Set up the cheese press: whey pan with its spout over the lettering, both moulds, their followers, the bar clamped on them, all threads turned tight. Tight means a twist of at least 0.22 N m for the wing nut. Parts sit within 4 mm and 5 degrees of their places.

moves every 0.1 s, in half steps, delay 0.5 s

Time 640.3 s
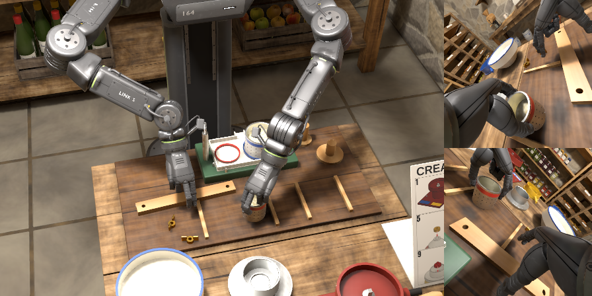C546 R474799503498600507529507405081t513489603i520589604m505589605r491533555l482533550e403723549 L517797492500600499560500580054t514492605i519425607m505426605r492466550l482467545e566725571

L447490651e534484523
L449492642
L458502614
L471514581
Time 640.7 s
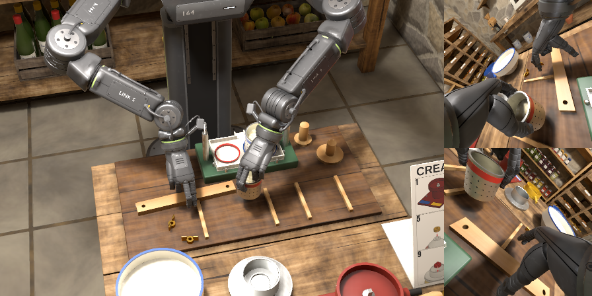C546 R474799504498600507529507405081t513489603i520589604m505589605r491533555l482533550e403723549 L513785503500600499560501580054t513492605i520424607m505426605r492465548l482465544e573711573

L483516545
hold
hold
L499500504
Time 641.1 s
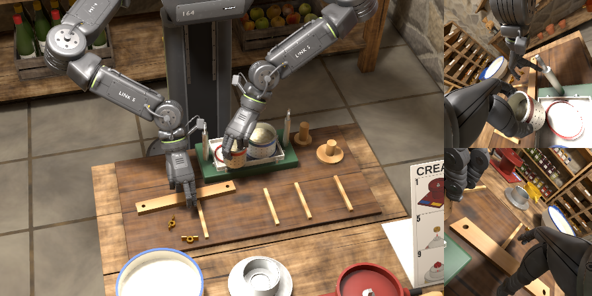C546 R474799504498600507529507405081t513489603i520589604m505589605r491533555l482533550e403723549 L505783527500600499560500580054t513492604i520424607m505426605r492465548l482465543e579706577

hold
hold
hold
hold
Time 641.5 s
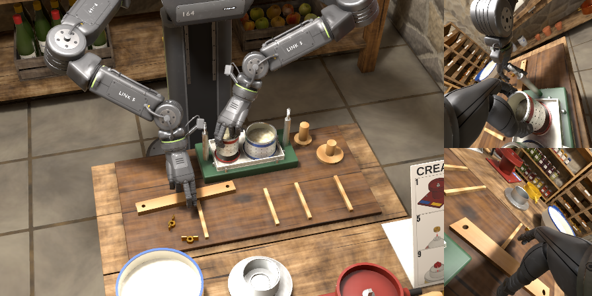C546 R474799504498600507529507405081t513489603i520589604m505589605r491533555l482533550e403723549 L501785537500600500560500580054t513492604i520424607m505426605r492465548l482465543e581710578

Rt500509501i500494501m500496500
Rt500514501i500488501m500490500 L501504502499500498500
Rt500513501i500486501m500488500 L501508502497500497500
Rt500506500i500495500m500489500 L501512502
Rt500503500i500496500m500495500 L501512502
Rt500504500i500499500m500499500 L501512502499500498500
Rt500509500i500496500m500498500r500501499l500500499 L501510502
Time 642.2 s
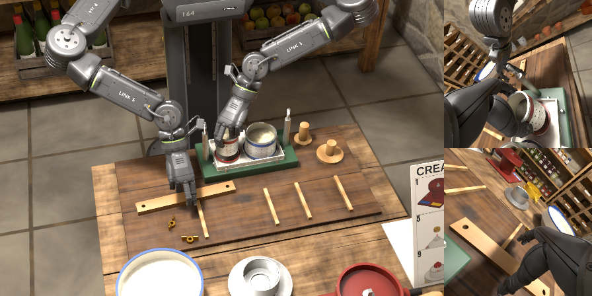C546 R474799504498600507529507405079t513495604i520585605m505587605r491533555l482533550e403723549 L501785537500600500560500580054t513492604i520424607m505426605r492465548l482465543e581710578

Rt499500500i500499500r500501500l501500500 L499510503
Rt500497500 L499510504
Rt500496500r500500501l500500501 L501510504
L501510502
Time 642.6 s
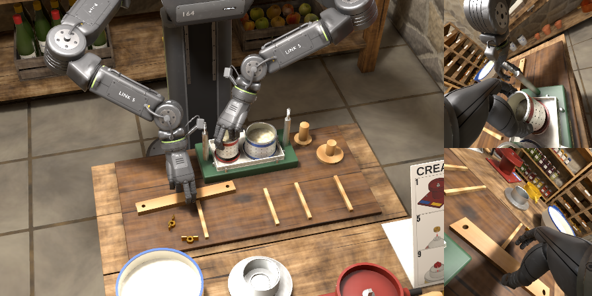C546 R474799504498600507529507405058t513504604i520575606m505575605r491533555l482533550e403723549 L501787537501600499560500580054t513492604i520424607m505426605r492465548l482465543e580712577

L501506502
hold
hold
Lt499483498i500502500m501514498r500499499
